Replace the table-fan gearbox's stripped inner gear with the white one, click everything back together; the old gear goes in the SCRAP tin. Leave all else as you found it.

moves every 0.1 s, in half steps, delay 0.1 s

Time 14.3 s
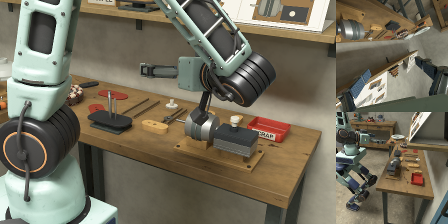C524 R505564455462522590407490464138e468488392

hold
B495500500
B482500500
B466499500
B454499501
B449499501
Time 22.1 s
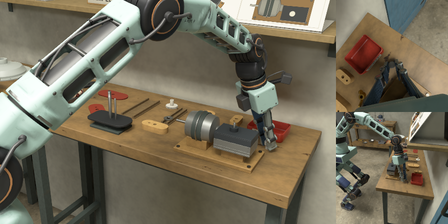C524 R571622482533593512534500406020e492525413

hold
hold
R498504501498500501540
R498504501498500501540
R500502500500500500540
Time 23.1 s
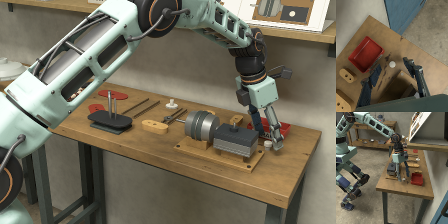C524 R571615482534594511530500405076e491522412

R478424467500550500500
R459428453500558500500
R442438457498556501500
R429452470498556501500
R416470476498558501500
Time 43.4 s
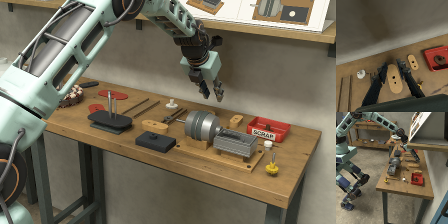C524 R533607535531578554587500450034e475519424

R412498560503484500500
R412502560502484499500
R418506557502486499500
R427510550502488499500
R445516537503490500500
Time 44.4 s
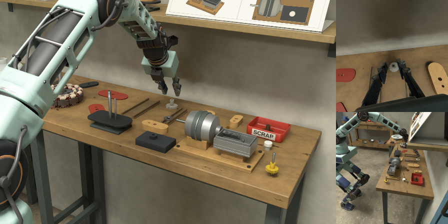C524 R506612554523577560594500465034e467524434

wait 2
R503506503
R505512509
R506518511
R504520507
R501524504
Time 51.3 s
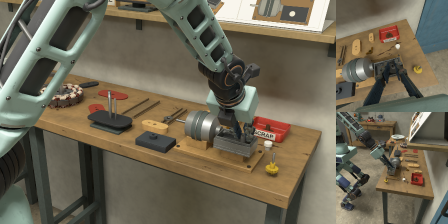C524 R550607464533577555586500449018e483500371

R500476500
R503466497498506501500
R511466491495518507500
R519474482490530513500
R531480469486540517500
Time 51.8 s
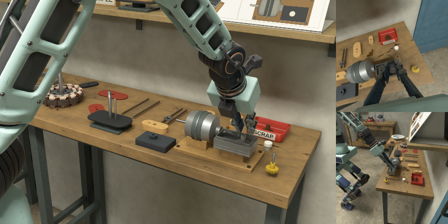C524 R551601463534579550581502442018e475496375

R542486460484548518500
R547496456484550518500
R547508456483548517500
R542522460483546517500
R528530472487538513500
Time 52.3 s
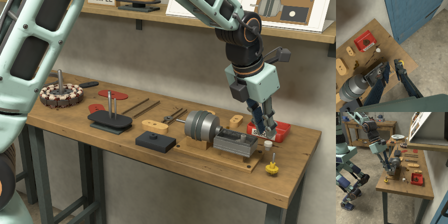C524 R562599452535591523549503413018e475499389

R514532486492524506500
R503524495497512503500
R500512500498504501500
hold
hold
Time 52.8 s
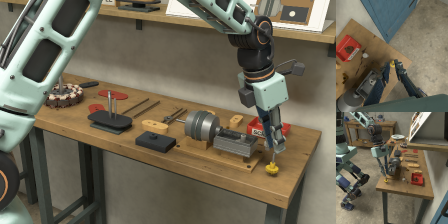C524 R565605449533594512534500406018e478501394

hold
hold
R499512498
R499524498
R500530500
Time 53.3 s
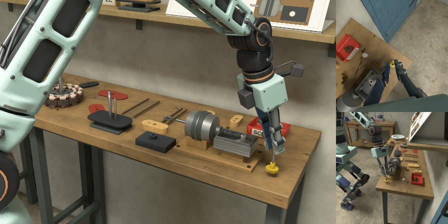C524 R565608449533594512534500406018e478502394

R500526500
R500520500
R500514500
hold
hold
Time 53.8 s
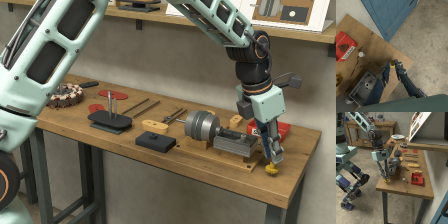C524 R565613449533594512535500406018e480503395

hold
R500500500500500500482
hold
hold
hold
hold
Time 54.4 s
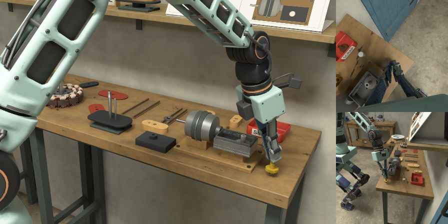C524 R565613449533594512535500406005e480503395

hold
R500490500
R500472500
R495446504
R486424514
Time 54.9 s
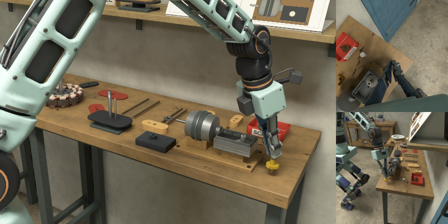C524 R565607449533593512535500406004e477501394

R469416528
R452424542
R439438555
R431454561
R436482558
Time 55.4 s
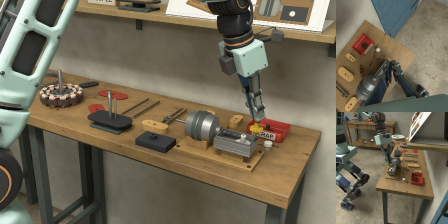C524 R551588461533593512534500406004e467496395

R452516545
R470538527
R488544510e511508507
R497530503
R500514500
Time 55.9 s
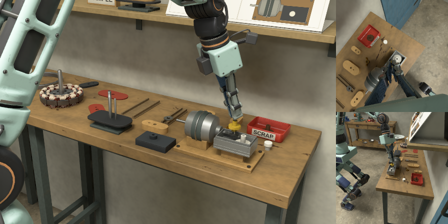C524 R544595468533594512534500406004e466497398

R500502500
hold
hold
hold
R500508500
R500518500
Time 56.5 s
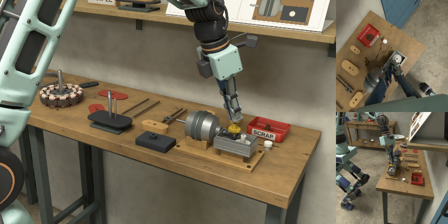C524 R544596468533594512534500406004e466497398

R499522498
R499520498
R500518500
R500516500
R500512500
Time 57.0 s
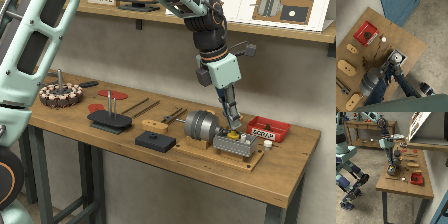C524 R544601468533594512534500406004e467498399

R500508500
hold
R500506500
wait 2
R500504500500500500540
R500504500500500500540
R500502500500500500540
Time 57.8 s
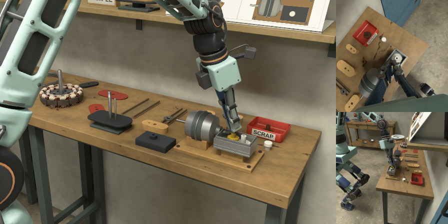C524 R544602468533593512534500406016e468499400

R500494500500500500540
R500478500500500500540
R497464500500500500533
R490452503500508500500
R478448511500516500500
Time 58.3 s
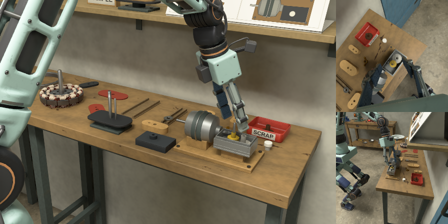C524 R543595468534593512532500405075e465497398

R445464524500526500500
R417484534500536500500
R404504540497542500500
R402516542497542500500
R402524542500542500500
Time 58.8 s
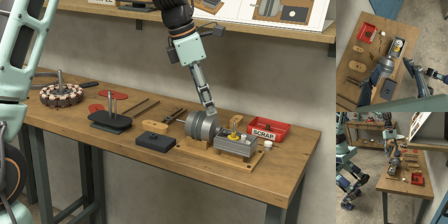C524 R522592477536593500500500400075e455496405

R404530540500542500500
R408538539500542500500
R414548537500540500500
R424562531500540503500
R439572524500538503500e497538557
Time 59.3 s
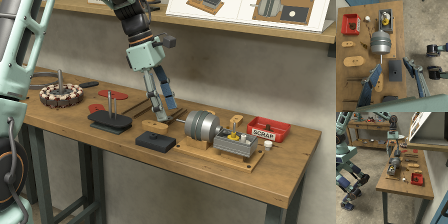C524 R498603487533593486462500407075e449503420

R465568514501528502500e503532542
R487552506502516499500
R497528500
R500508500
R500498500501500502500
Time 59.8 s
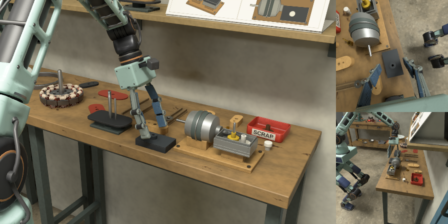C524 R493615489531593482449500414075e449509427

hold
hold
R502512499
R502524499
R503530500
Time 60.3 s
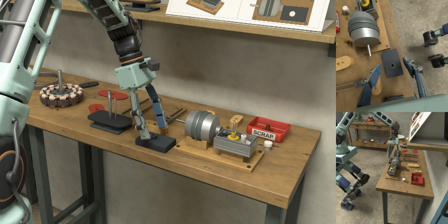C524 R493617489531594482449500414075e450509427

R501526502
R500520500
R500514500
R500508500
hold
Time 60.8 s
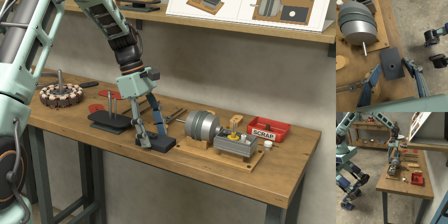C524 R493622489531593482449500414075e450511429

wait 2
R500500500500500500460
R500500500500500500460
R500500500500500500460
R500500500500500500460
R500500500500500500490
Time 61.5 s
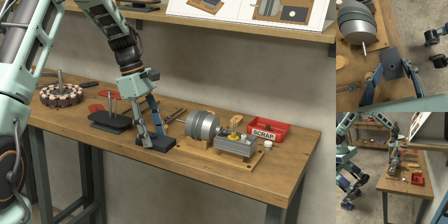C524 R493622489531593482449500414059e450511429

R500500500500500500490
R500488500500500500490
R499468498
R499442496
R499416493
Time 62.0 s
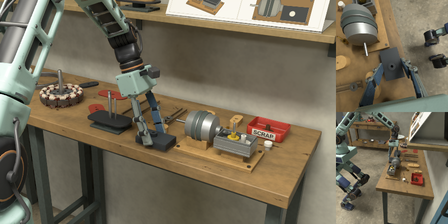C524 R493617489531593482449500414059e449508426

R505398488
R517392486
R539402484
R560416479
R580436471
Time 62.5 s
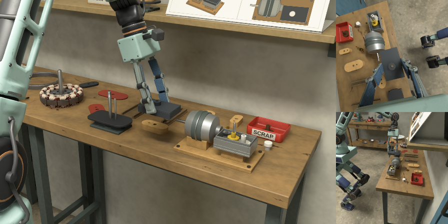C524 R499591485531594483449501414059e449501417

R593460465
R602484463
R606500462e545510494
R604512463e549514496
R603520465
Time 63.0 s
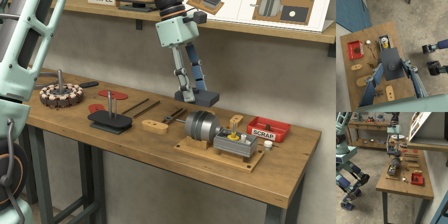C524 R525584475530594482449500414059e460503414

R594530467
R574542473
R547548482
R521546493
R504534499
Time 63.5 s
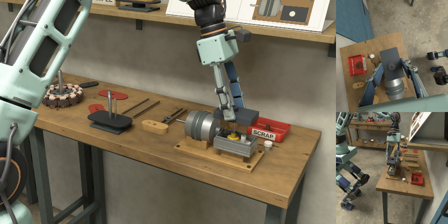C524 R545594468530594482449500414059e468508416

hold
R497502500
hold
hold
hold
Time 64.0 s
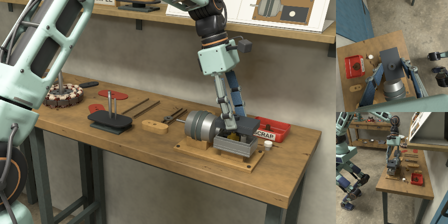C524 R544598468531593482449500414059e468508416

R500504500
R500510500
R502516499500502503500
R503518500498502504500
R504520502498500507500
R501520502498498507500
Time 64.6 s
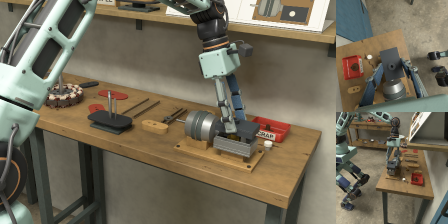C524 R545601468528594481448498414059e471510418

R503514500
R502512499
R497508500
R493504498
R493504498
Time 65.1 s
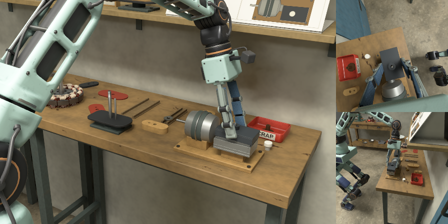C524 R545604468527594481449497414059e471511418

R495504497500500500500
R496516498500500497500
R499526498502500493500
R499524498
hold
